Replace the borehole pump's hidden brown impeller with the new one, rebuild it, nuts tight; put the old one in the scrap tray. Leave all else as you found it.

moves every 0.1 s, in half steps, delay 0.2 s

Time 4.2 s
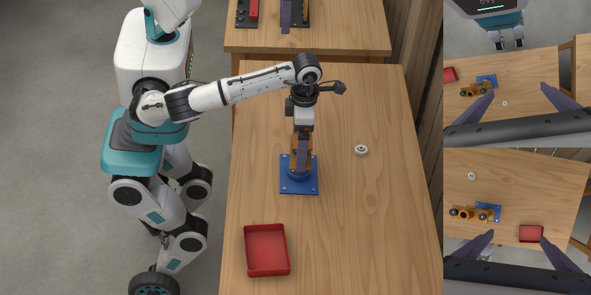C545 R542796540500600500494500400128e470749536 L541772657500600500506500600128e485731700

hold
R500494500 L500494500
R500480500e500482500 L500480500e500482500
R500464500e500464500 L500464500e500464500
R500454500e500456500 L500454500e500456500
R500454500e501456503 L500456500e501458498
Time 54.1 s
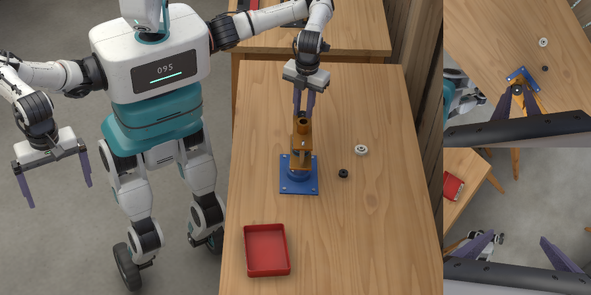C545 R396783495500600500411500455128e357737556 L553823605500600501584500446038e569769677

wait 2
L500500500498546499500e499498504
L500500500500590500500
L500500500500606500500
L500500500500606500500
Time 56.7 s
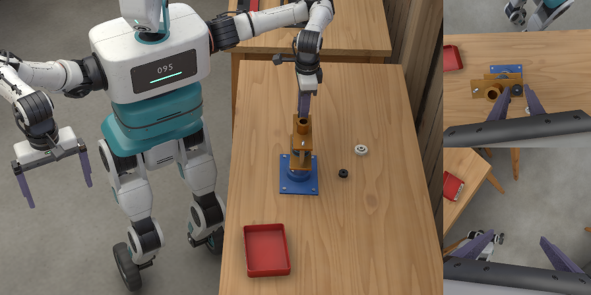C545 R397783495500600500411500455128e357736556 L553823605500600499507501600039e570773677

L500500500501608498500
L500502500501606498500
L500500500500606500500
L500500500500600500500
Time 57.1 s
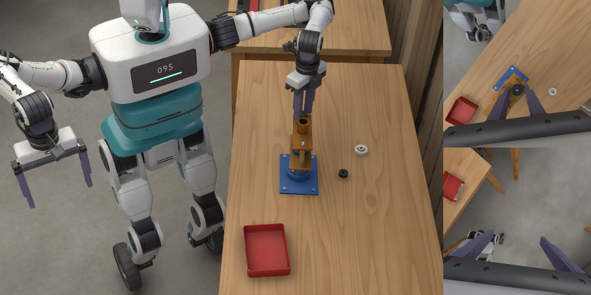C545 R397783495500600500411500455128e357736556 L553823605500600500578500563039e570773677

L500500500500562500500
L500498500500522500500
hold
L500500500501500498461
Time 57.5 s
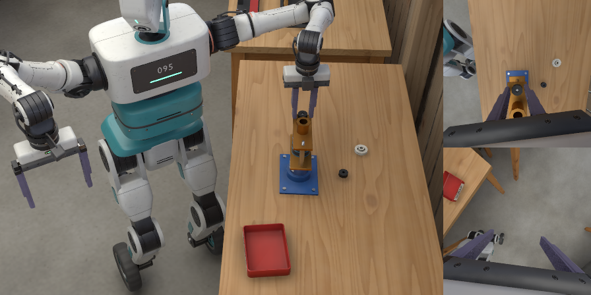C545 R397783495500600500411500455128e357736556 L553823605500600500600500501039e570774676

hold
hold
hold
L500500500499492502500e499496504
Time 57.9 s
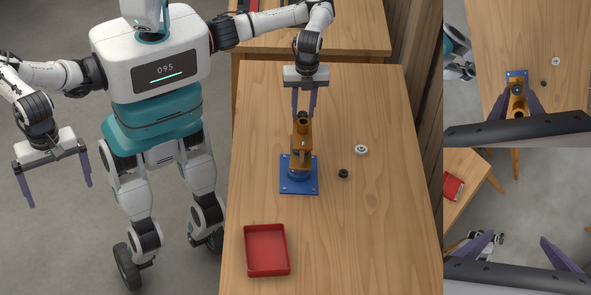C545 R397783495500600500411500455128e357736556 L553823605500600500600500499031e570774676

L500500500499454502500e497492501
L500500500500414500500
L500500500500396500500
L500500500500392500500
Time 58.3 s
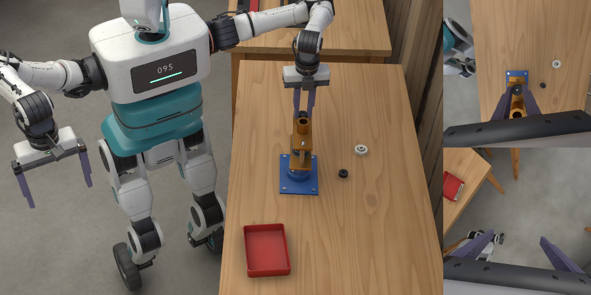C545 R396783495500600500411500455128e357736556 L553823605500600500599500514028e570773676

L500500500500392500500
L500502500499394502500e498494506
L500502500499394502500
L500502500500392500500
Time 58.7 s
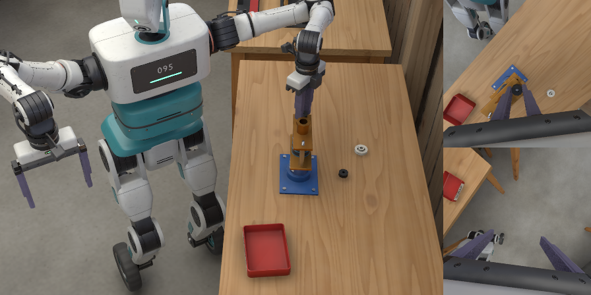C545 R397783495500600500411500455128e357736556 L553823605500600500559500581028e570773676

L500502500500392500500
L500502500500392500500
L500502500500392500500e499496504
L500502500500392500500
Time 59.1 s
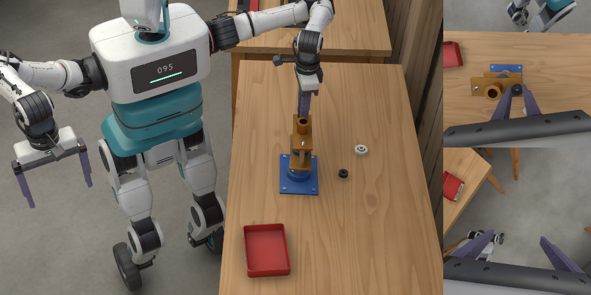C545 R397783495500600500411500455128e357736556 L553823605500600500482500598028e570772676

L500502500500392500500
L500502500500392500500
L500502500500392500500e499494504
L500502500500394500500
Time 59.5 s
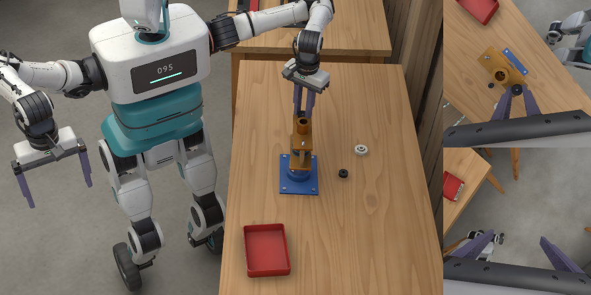C545 R396783495500600500411500455128e357737556 L553823605500600500416500554028e569772677

L500502500500394500500
L500502500500392500500
L500502500500392500500
L500502500500392500500e499494504
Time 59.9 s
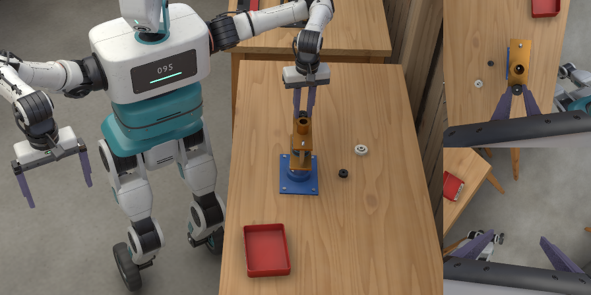C545 R397783495500600500411500455128e357737556 L553823605500600500403500476028e569771677

L500502500500392500500
L500502500500392500500
L500502500500392500500
L500502500500392500500e499494504
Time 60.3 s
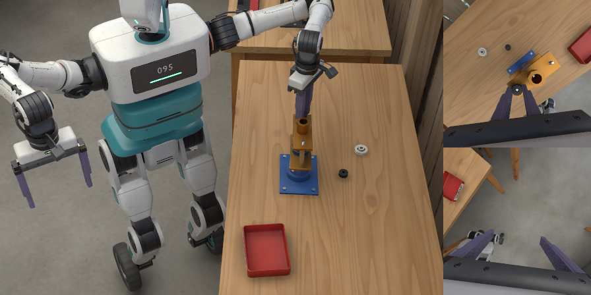C545 R396783495500600500411500455128e357737556 L552823605500600500451500413028e569770677

L500502500500394500500
L500502500500394500500
L500502500500392500500
L500502500500400500510
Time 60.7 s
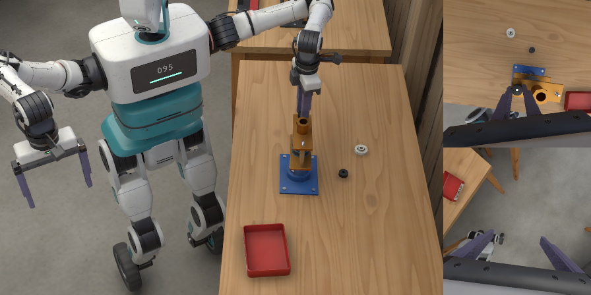C545 R396783495500600500411500455128e357737556 L552823605500600500530500405028e569769677

L500502500500438500500
L500502500500478500500
Le498494499
L500502500
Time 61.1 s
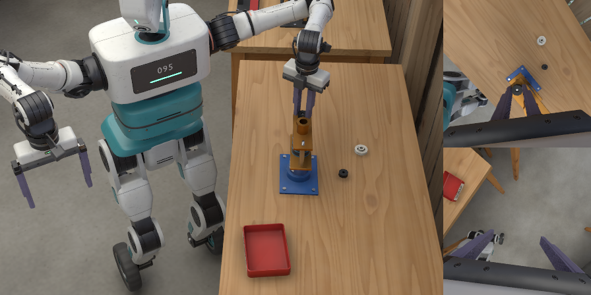C545 R396783495500600500411500455128e357737556 L553822605500600500583500444028e569769677

hold
hold
hold
L500500500500544500500
L500500500500590500500
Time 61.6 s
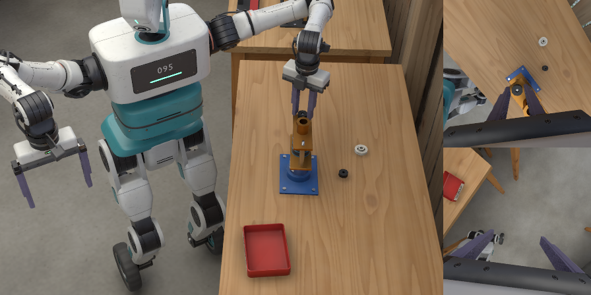C545 R397783495500600500411500455128e357737556 L552823605500600500584500445038e569769677

L502500501500606500500
L500500500500608500500e500500500
L500500500500608500500
L500500500500608500500
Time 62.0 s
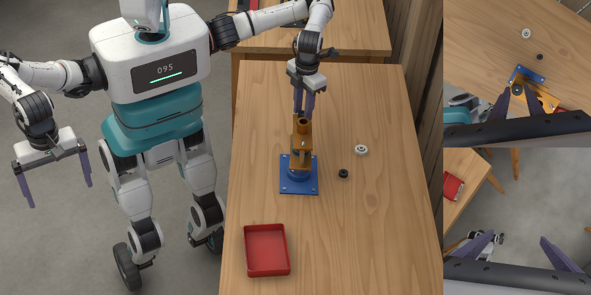C545 R397783495500600500411500455128e357736556 L553823605500600500544500410038e569770677

L500500500500608500500
L500500500498606499500e499498504
L500500500498606499500
L500500500500608500500
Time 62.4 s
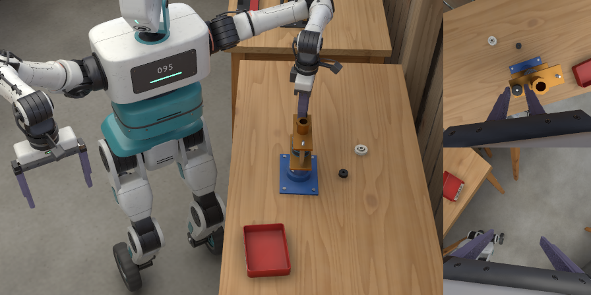C545 R397783495500600500411500455128e357736556 L553823605500600500465500406038e569770677

L500500500500608500500
L501500498500608500500
L500500500500608500500
L500500500500606500500e500500500
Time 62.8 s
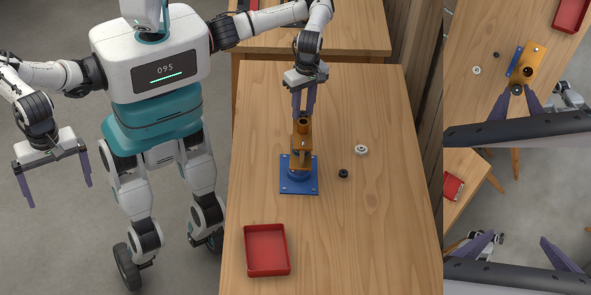C545 R397783495500600500411500455128e357736556 L552823605500600500408500461038e569771677

L500500500500606500500
L500500500500608500500
L500500500500608500500
L500500500500608500500e499498502
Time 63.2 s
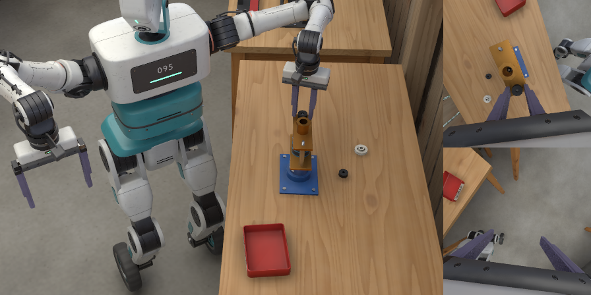C545 R397783495500600500411500455128e357736556 L552823605500600500409500541038e569771677

L500500500500608500500
L500500500500606500500
L500502500500606500500
L500500500500608500500
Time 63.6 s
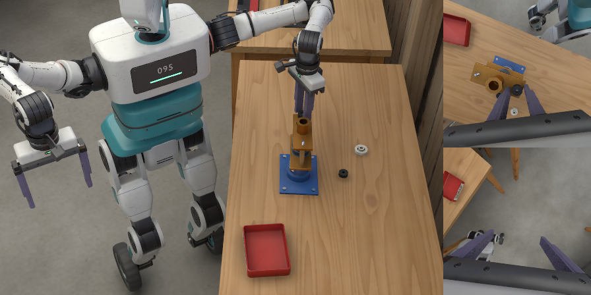C545 R396783495500600500411500455128e357737556 L552823605500600500468500595038e569772677

L500500500500608500500e500498500
L500500500500608500500
L500500500500608500500
L500500500500606500500
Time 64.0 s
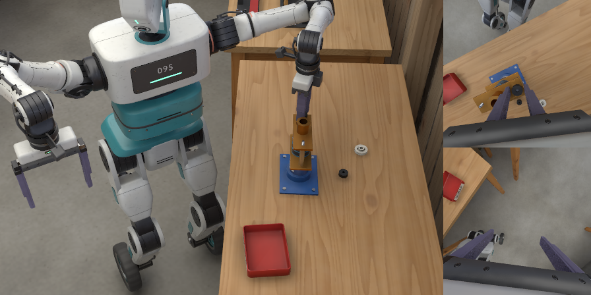C545 R397783495500600500411500455128e357737556 L553823605499600500546500589038e570773677

L500500500501606498500e500498500
L500500500501600498500
L500500500500562500500
L502500501500522500500
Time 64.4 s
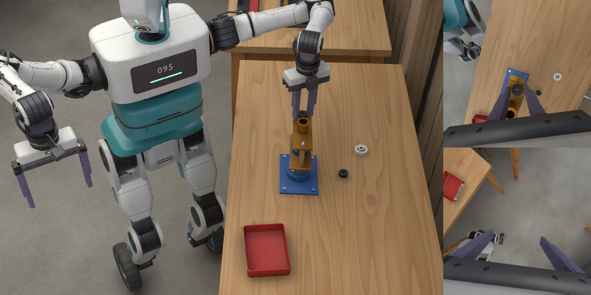C545 R397783495500600500411500455128e357737556 L553823605500600500596500527038e570773676

hold
L500500500500500500462
hold
hold
hold
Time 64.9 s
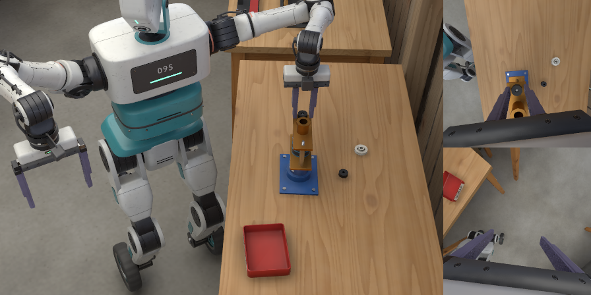C545 R397783495500600500411500455128e357737556 L553823605500600500600500499038e570773676

hold
L500500500
L500500500500492500500
L500500500500454500500
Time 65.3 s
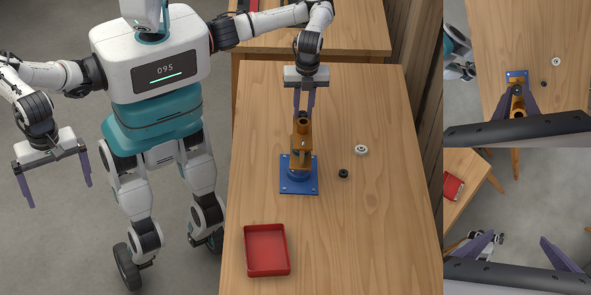C545 R396783495500600500411500455128e357737556 L553823605500600500600500499027e570773676

L500500500500414500500
L500500500500396500500e499494504
L500500500500394500500
L500500500500394500500
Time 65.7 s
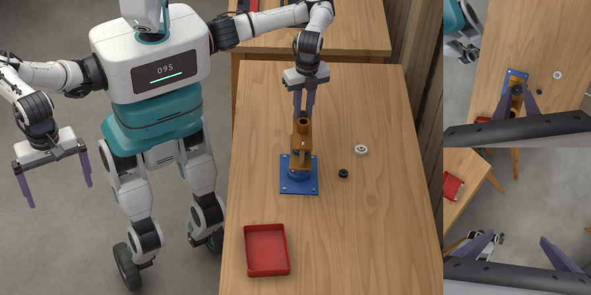C545 R397783495500600500411500455128e357737556 L553823605500600500591500542027e570773676

L500500500500392500500
L500500500500392500500
L500500500500392500500e499492504
L500500500500392500500
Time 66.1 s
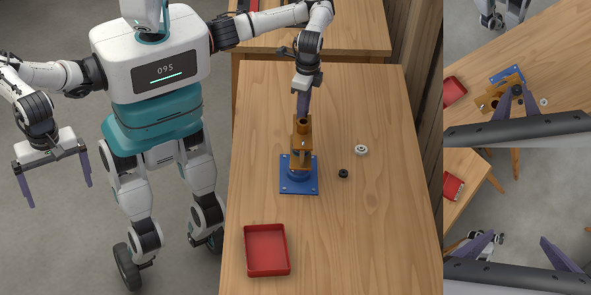C545 R397783495500600500411500455128e357737556 L553823605500600500532500595027e570773676

L500500500500392500500
L500500500500392500500
L500500500500392500500
L500500500500394500500e499494504
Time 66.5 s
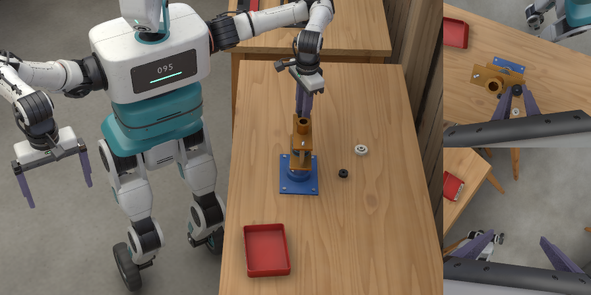C545 R397783495500600500411500455128e357736556 L553823605500600500453500588027e569772677

L500500500500394500500
L500500500500392500500
L500500500500392500500
L500500500500392500500
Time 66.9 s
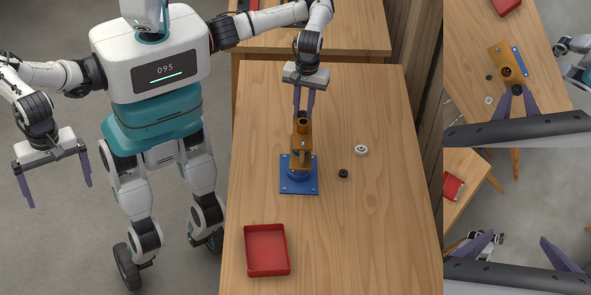C545 R396783495500600500411500455128e357737556 L553823605500600500404500526027e569771677

L500500500500392500500e497490501
L500500500500392500500
L500500500500392500500
L500502500500392500500
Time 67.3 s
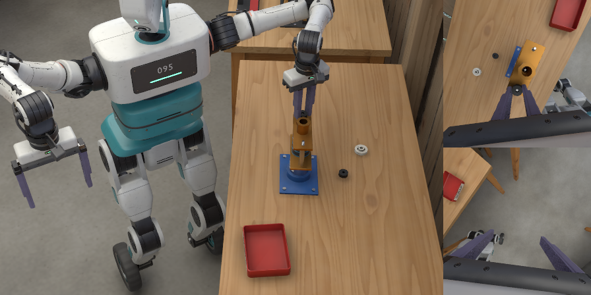C545 R397783495500600500411500455128e357737556 L553823605500600500415500447027e569770677

L500502500500392500500
L500502500500394500500
L500502500500394500500e497492501
L500502500500392500500
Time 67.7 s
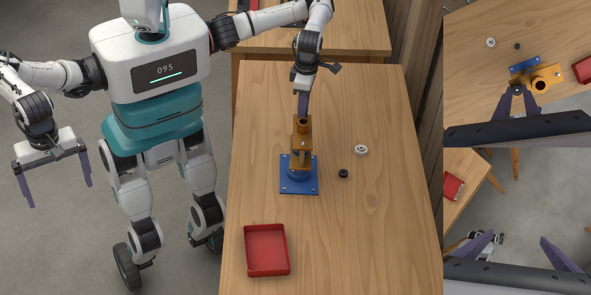C545 R396783495500600500411500455128e357736556 L553823605500600500480500402027e569770677

L500502500500392500500
L500502500500392500500
L500502500500400500511
L500502500500438500500e499496502
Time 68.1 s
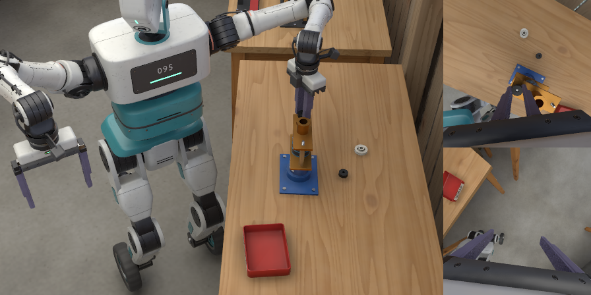C545 R396783495500600500411500455128e357737556 L553823605500600500557500418027e569769677

L500502500500478500500
hold
hold
hold
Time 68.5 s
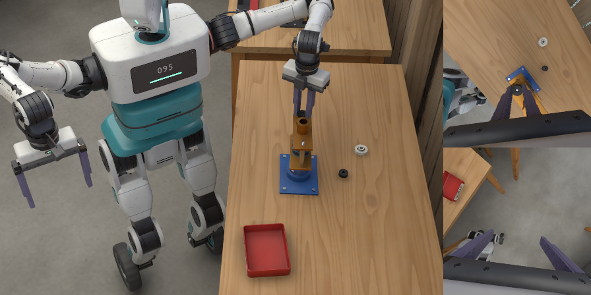C545 R397783495500600500411500455128e357736556 L553823605500600500584500446035e569769677

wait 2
L500500500500546500500
L500500500500590500500
L500500500500606500500e500500500
L500500500500608500500
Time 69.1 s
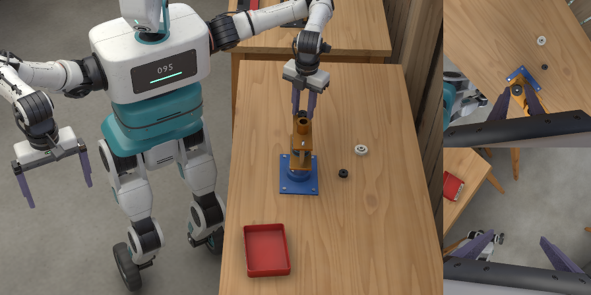C545 R397783495500600500411500455128e357737556 L553823605500600500576500435038e569769677

L500500500500608500500
L500500500500606500500
L500500500500606500500e499498502
L500500500500608500500
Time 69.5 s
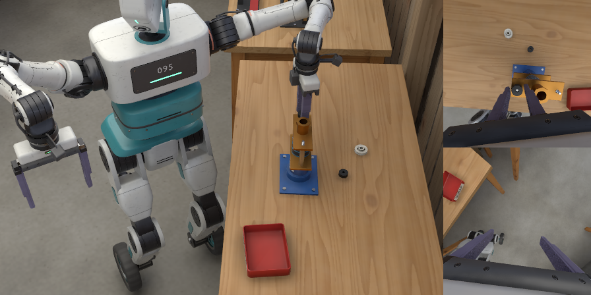C545 R397783495500600500411500455128e357736556 L552823605500600500505500400038e569770677

L500498500500608500500
L500500500500608500500
L500500500500608500500
L500500500500606500500
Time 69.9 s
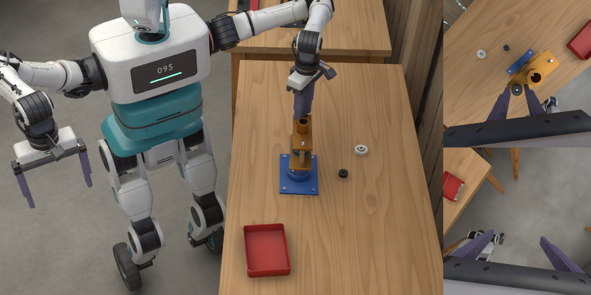C545 R396783495500600500411500455128e357737556 L552823605500600500431500428038e569770677

L502500501500606500500e499500502
L502500501500608500500
L500500500500608500500
L500502500500608500500
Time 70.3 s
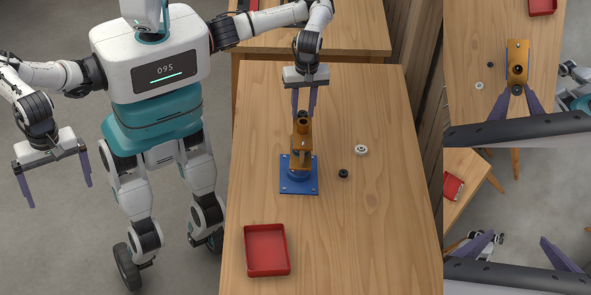C545 R397783495500600500411500455128e357737556 L553823605500600500400500501038e569771677

L501500498500608500500e500498500
L500500500500606500500
L498500499500606500500
L500500500500608500500
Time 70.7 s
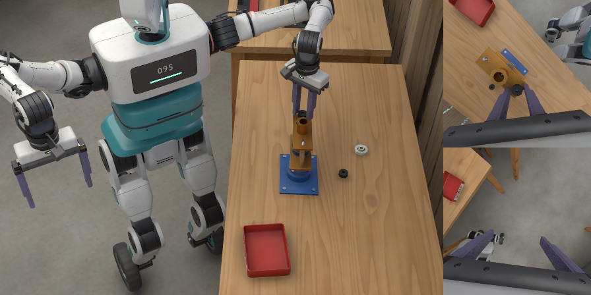C545 R397783495500600500411500455128e357737556 L553823605500600500433500574038e569772677

L500500500500608500500
L500500500500608500500e498494499
L500500500500608500500
L500498500500606500500
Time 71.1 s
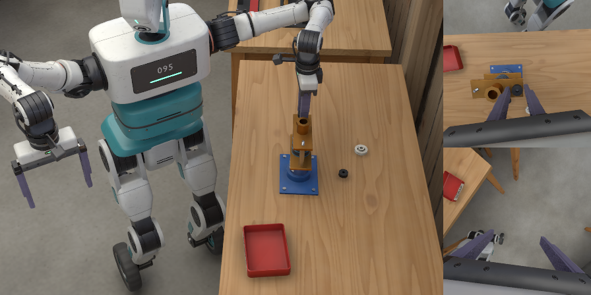C545 R397783495500600500411500455128e357736556 L553823605500600499507501600038e570773677

L500500500501606498500
L500502500501608498500
L500500500500608500500
L500500500500600500500
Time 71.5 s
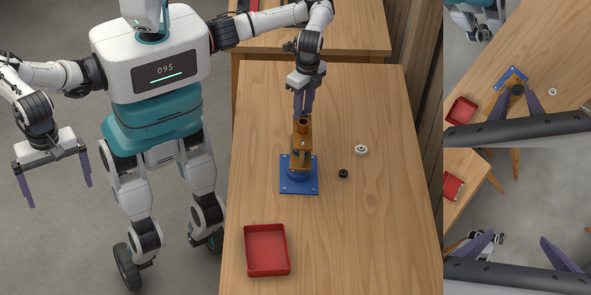C545 R397783495500600500411500455128e357737556 L553823605500600500577500563038e570773677

L499500502500562500500e499498502
hold
L500500500
L500500500501500498462
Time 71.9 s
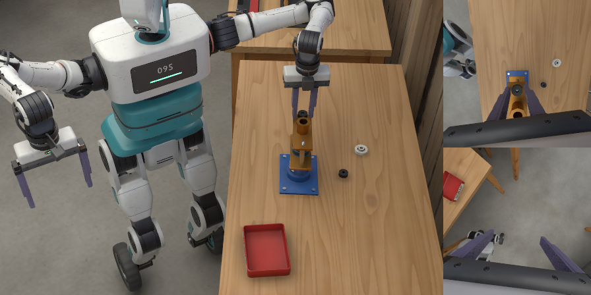C545 R397783495500600500411500455128e357737556 L553823605500600500600500501038e570773676

hold
L500500500500500500500
hold
hold
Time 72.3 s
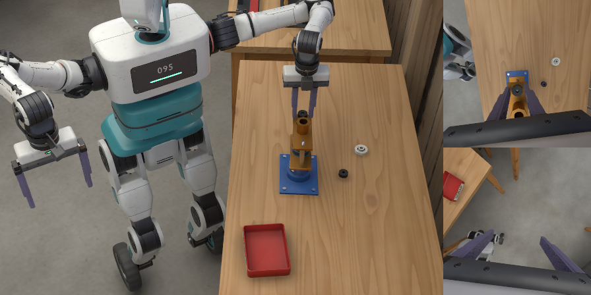C545 R397783495500600500411500455128e357737556 L552823605500600500600500499038e570773676

hold
L500500500500492500500
L500500500500454500500
L500500500499414502500
